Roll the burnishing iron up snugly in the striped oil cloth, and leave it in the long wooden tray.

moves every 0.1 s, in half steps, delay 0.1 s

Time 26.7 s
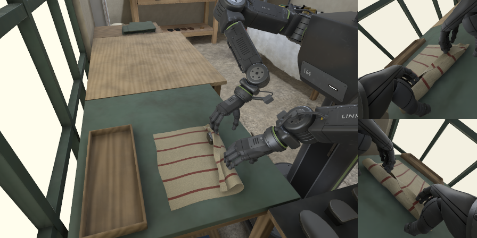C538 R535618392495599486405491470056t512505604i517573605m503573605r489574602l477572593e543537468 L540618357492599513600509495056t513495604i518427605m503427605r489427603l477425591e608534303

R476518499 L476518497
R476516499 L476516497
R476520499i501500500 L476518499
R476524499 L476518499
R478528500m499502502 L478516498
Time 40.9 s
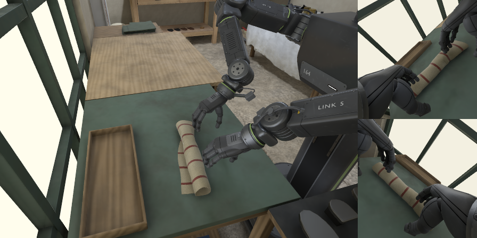C538 R522613391494599485405490471058t512505604i517575605m503577607r489574602l477574592e544533469 L526613355491599512599509495056t513494604i518427605m503424606r489425602l477425591e601529309

R488528500 L488528500
R480524500 L480524500
R478522500 L478520500
R478518500 L478518500
R476518497 L476518499
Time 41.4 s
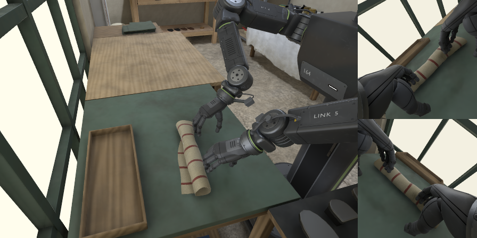C538 R520618390495599486405491471056t512505604i518573605m504573606r489574602l477574592e543537468 L525618355492599513600509495055t513494604i518427605m504427605r490426602l477425591e599533309

R476516497 L476516497
R478516500e498510489 L478516498
R480520500 L482518498
R482524498m499501500r501500499 L484522499e478508516
R488520500 L488518500r499499501
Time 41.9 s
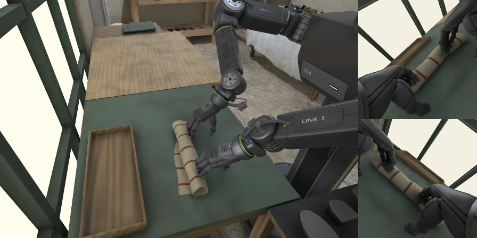C538 R516622390495599485405490470055t512505604i518573605m504572605r489573602l477574592e542539467 L520622355492599513599509495055t513494604i518427605m504427605r490427602l477425591e595536311

Rm499501500 L492516498r499498501
Rm500501500 Lm499499500
Rr500500501 L502506500
Rm500502500 Lr499498500
Lm499501501
